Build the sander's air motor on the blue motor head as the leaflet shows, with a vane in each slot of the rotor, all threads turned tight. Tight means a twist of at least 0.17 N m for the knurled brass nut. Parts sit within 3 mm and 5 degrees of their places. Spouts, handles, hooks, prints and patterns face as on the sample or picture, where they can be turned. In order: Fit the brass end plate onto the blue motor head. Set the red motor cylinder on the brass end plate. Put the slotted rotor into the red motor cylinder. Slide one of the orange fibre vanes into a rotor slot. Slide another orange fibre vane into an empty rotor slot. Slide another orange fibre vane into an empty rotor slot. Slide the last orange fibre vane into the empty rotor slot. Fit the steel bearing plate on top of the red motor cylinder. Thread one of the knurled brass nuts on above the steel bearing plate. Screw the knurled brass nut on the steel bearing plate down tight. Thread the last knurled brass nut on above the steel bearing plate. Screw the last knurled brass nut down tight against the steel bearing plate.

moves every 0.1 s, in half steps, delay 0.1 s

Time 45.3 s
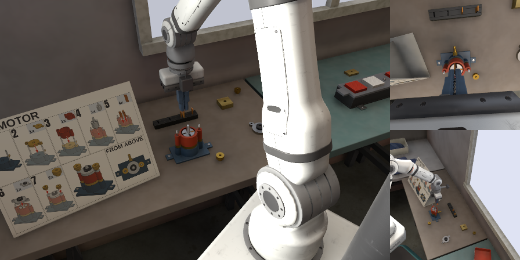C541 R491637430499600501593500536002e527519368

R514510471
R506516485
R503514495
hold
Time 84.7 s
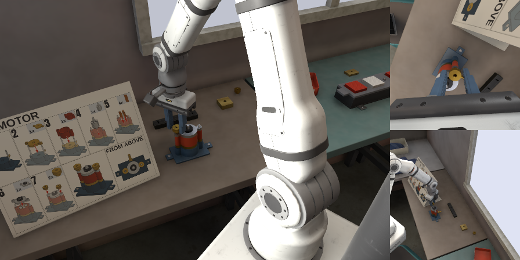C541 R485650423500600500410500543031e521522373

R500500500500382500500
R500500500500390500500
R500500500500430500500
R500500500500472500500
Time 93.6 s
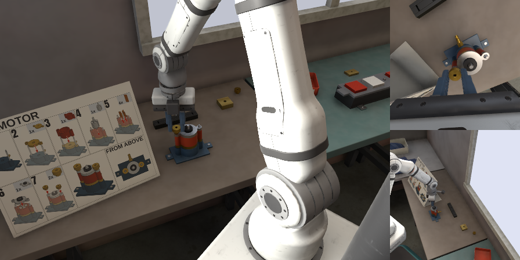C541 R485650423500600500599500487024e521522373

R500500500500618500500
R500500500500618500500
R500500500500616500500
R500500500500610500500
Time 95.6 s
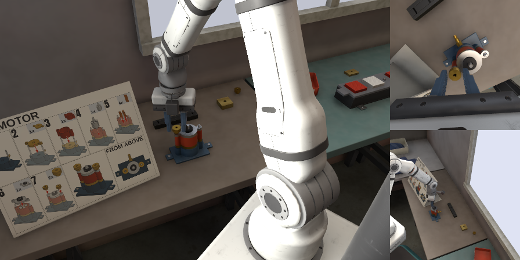C541 R485650423500600500600500501031e521522373

R500498500500382500500
R500500500500382500500
R500500500501382498500
R502500501501384498500
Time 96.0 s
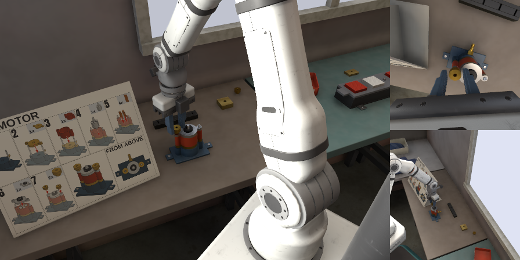C541 R485650423500600500567501574031e521522373

R500500500500384500500
R500500500500384500500
R500500500500382500500
R500498500500382500500
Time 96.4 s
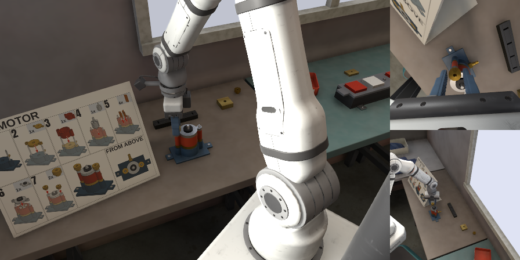C541 R485650423500600500491500600031e521522373

R500500500500382500500
R500500500500384500500
R500500500500384500500
R500498500500384500500
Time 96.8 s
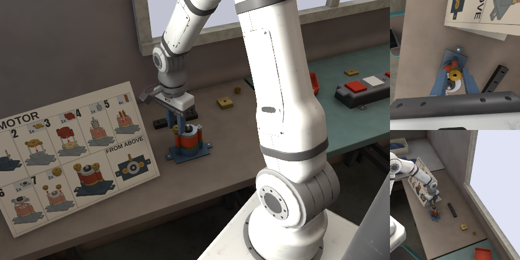C541 R485650423500600500420500560031e521522373

R500500500500382500500
R500500500500382500500
R500500500500390500500
R500500500500430500500
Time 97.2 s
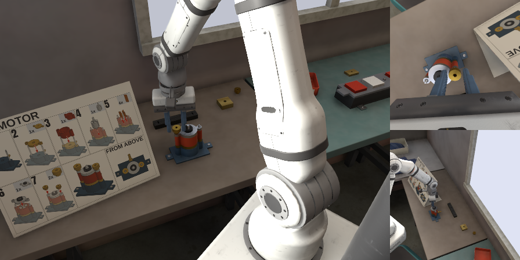C541 R485650423500600500402500482031e521522373

R500500500500472500500
hold
hold
R501498498500506500469
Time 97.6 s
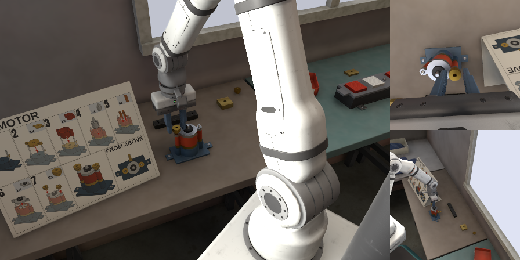C541 R485650423500600500408500461031e520522373

R501498498500518500500
R500500500500554500500
R500500500500592500500
R500500500502612501500
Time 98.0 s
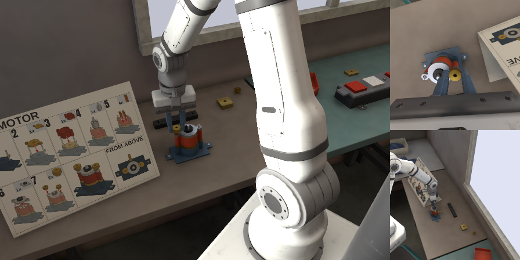C541 R485650423500600500401500486023e521522373

R502500501502616501500
R502500501500618500500
R502500501500618500500
R502500501500618500500
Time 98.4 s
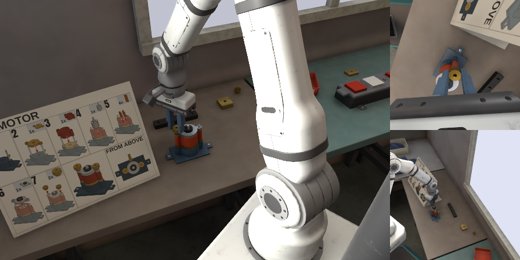C541 R484650423500600500423500563023e521522373

R502500501500618500500
R502500501500618500500
R503500499500616500500
R503500499500616500500
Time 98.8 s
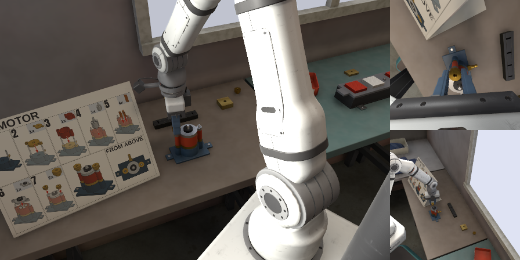C541 R484650423500600500495500600023e521522373

R503500499500618500500
R503500499500618500500
R503500499500618500500
R501500498500616500500
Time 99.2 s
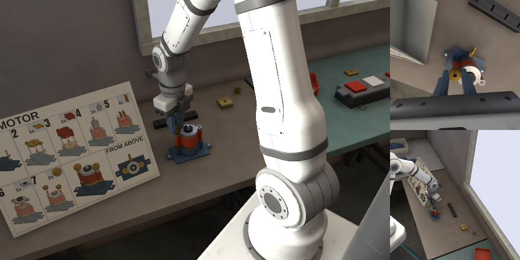C541 R484650424500600500570500572023e521522373

R501500498500616500500
R501500498500618500500
R501500498500618500500
R501500498500618500500
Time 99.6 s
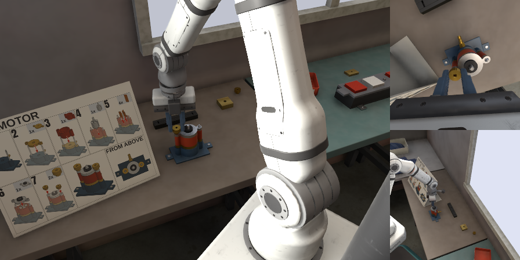C541 R485650424500600500600500497023e521522373

R501500498500616500500
R501500498500616500500
R501500498500618500500
R501500498500618500500
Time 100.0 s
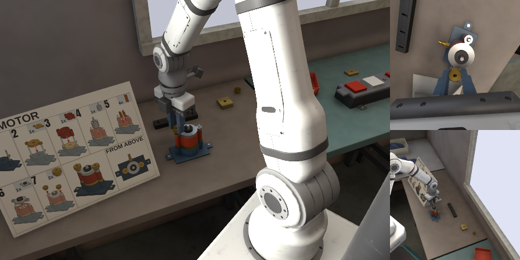C541 R485650424500600500565500424023e521522373

R501500498500610500500
R500500500500570500500
R500500500500528500500
hold
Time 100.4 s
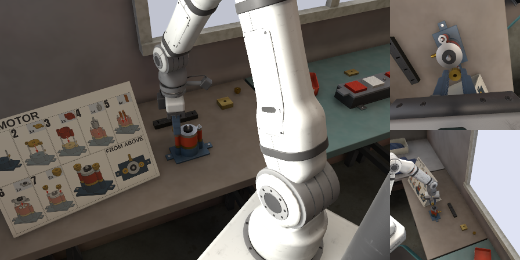C541 R485650423500600500509500400023e521522373

hold
R500500500500494500510
R500500500500482500508
R500500500500446500500
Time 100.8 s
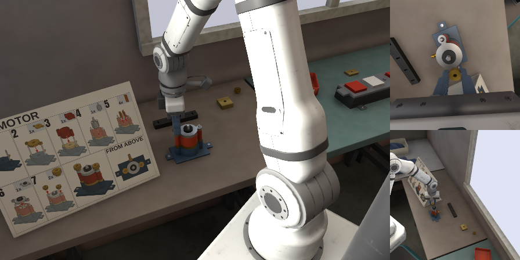C541 R485650423500600500511500401024e521522373

R500500500500408500500
R500500500500388500500
R500500500500384500500
R500500500500382500500
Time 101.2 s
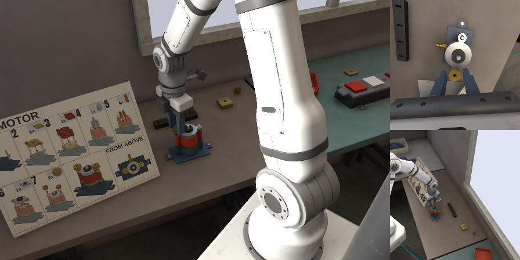C541 R485650423500600500568500427031e521522373

R500500500500382500500
R500500500500382500500
R500498500500384500500
R500498500500384500500
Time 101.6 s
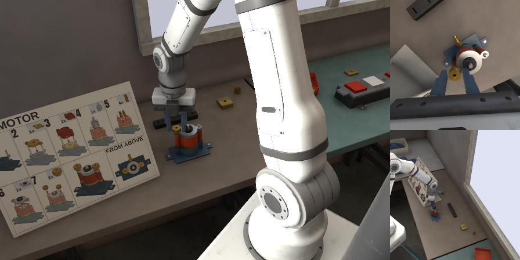C541 R485650423500600500600500501031e521522373

R500500500500384500500
R500500500500382500500
R500500500500382500500
R501500498500382500500
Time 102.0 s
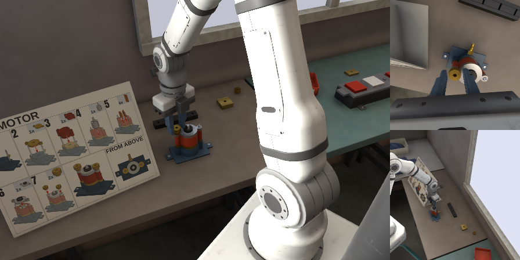C541 R485650423500600500567501574031e521522373

R501500498500384500500
R500500500500384500500
R500498500500382500500
R500500500502382501500
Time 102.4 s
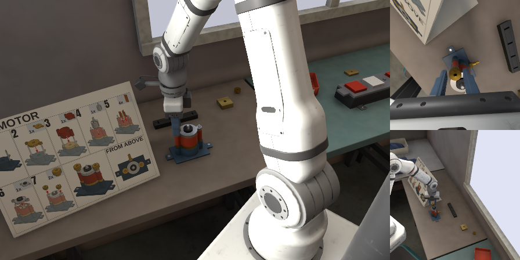C541 R485650423500600499491501600031e521522373

R500500500502384501500
R500500500500384500500
R500498500500382500500
R500500500500382500500
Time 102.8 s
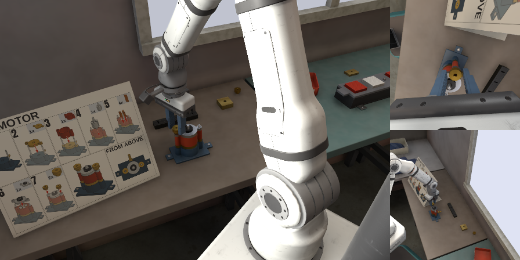C541 R485650423500600500420500560031e521522373

R502500501500384500500
R500500500500384500500
R500500500500390500500
R500500500502428501500
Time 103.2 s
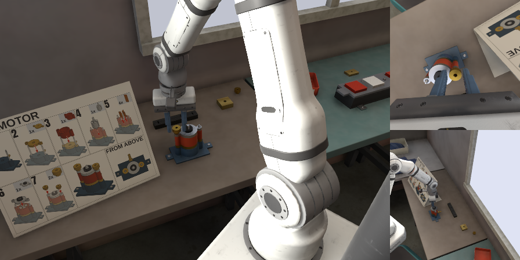C541 R485650423500600500402500482031e521522373

hold
R500498500500496500500
hold
hold
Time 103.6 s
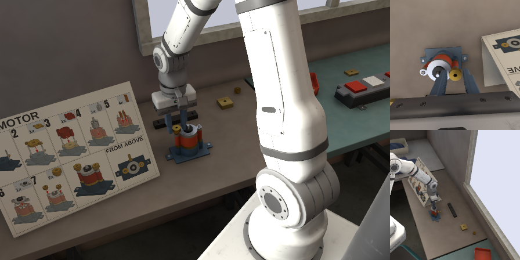C541 R485650423500600500408500461031e521522373

R500500500500506500469
R500500500500518500500
R500500500500554500500
R500500500500592500500
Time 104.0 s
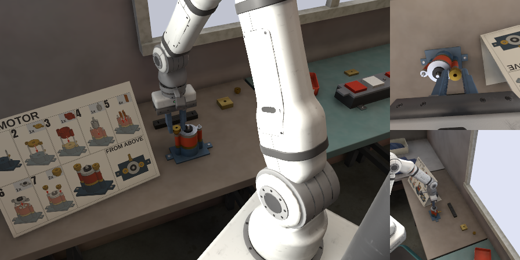C541 R485650423500600500405500470025e521522373

R502500501500612500500
R502500501500616500500
R502500501500618500500
R502500501500618500500
